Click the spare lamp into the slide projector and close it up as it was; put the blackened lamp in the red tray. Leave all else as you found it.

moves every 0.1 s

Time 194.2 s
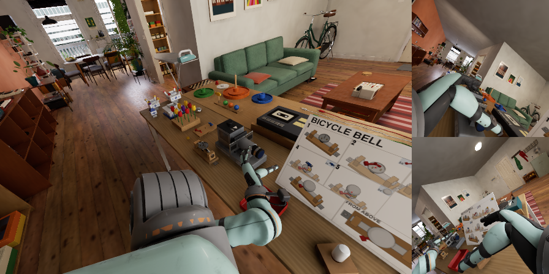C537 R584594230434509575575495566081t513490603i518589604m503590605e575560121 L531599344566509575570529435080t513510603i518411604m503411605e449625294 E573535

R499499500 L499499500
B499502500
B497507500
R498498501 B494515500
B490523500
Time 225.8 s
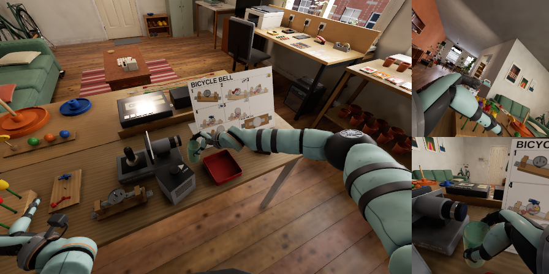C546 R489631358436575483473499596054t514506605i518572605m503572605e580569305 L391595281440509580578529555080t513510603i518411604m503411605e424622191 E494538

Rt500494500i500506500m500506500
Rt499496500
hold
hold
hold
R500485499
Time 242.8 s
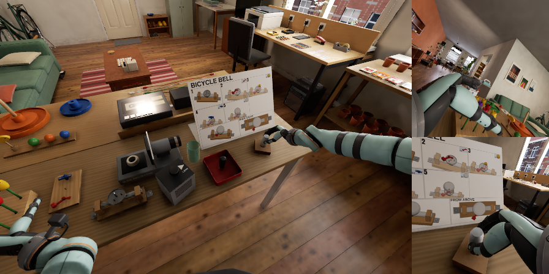C546 R567631373442580515525500597023t513520604i518556605m503555605e614559286 L391596281440509580578529555080t513510603i518411604m503411605e424622191 E494538

Rt500507499i500496499m500497499
Rt500508499m500496499
Ri500495499
R499496499t500509498
R499484499
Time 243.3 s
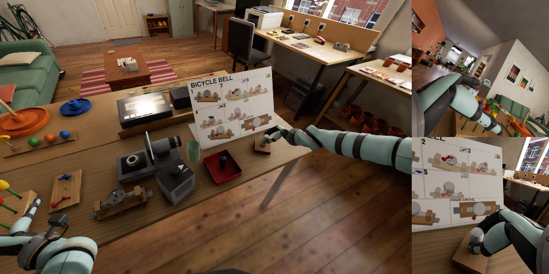C546 R567631373442580515525500597023t513520604i518556605m503555605e614559286 L391596281440509580578529556080t513510603i518411604m503411605e424622191 E494538

R497472498m500495499
R487466496500499500500i500495499m500495498
R475467493500497500500t500510498i500494499
R463475491500495500500t500511498
R454484490501495500500i499493498
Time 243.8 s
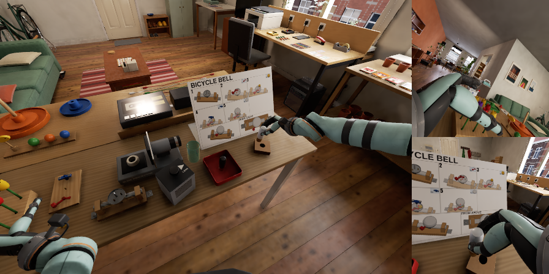C546 R557616371441580513521500598022t513520604i518555605m503555605e615551286 L391596282440509580578529556080t513510603i518411604m503411605e424622191 E494538

R450487489501495499500t501512497e489502512
R450487489500494499500m501495498
R450486488500494500500i500494498
R451486488500494500500
R451487489500494500500
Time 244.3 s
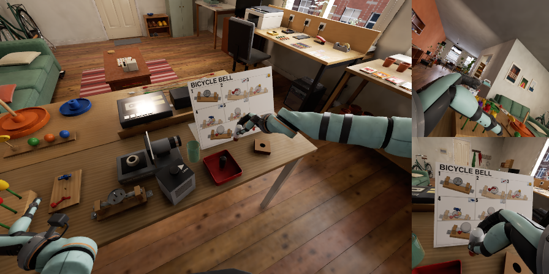C546 R530610365441581507511499599022t513521604i518555605m504555605e608551293 L391596281440509580578529556080t513510603i518411604m503411605e424622191 E494538

R451487489501494500500
R451487489501495500500
R451487489500495500500
R451486488500494500500
R451487488500494500500
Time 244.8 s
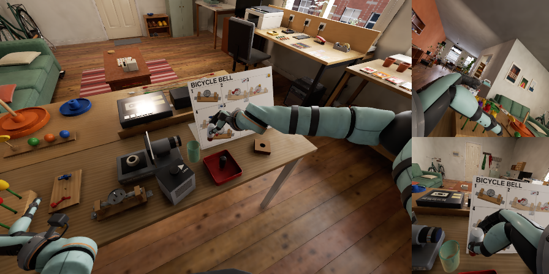C546 R506604359441581502501499600022t513521604i518555605m504555605e594552302 L391596281440509580578529556080t513510603i518411604m503411605e424622191 E494538

R451487489501495500500
R451487489501495500500
R451486489500494500500
R452487489500495500500
R452487489501495500500
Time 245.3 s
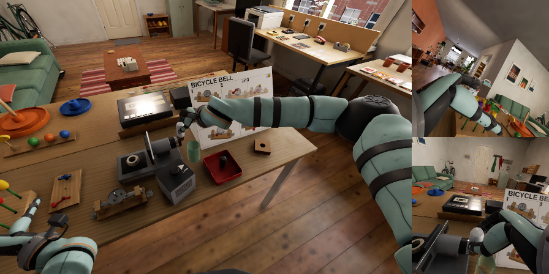C546 R479598353442581496491498600022t513521604i518555605m504555605e575550309 L391596281440509579578529556080t513510603i518411604m503411605e424622191 E494538

R452487488501495500500
R452486488501494500500
R452487489500494500500
R451489489500495500500
R452494489501495500500
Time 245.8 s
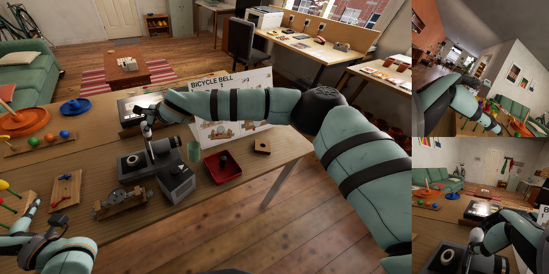C546 R449591346443582490479498598022t513521604i518555605m504555605e551547311 L391596281440509579578529556080t513510603i518411604m503411605e424622191 E494538

R455506490501495500500
R461520491501496500500
R474534493501497500500
R487542496
R496539498
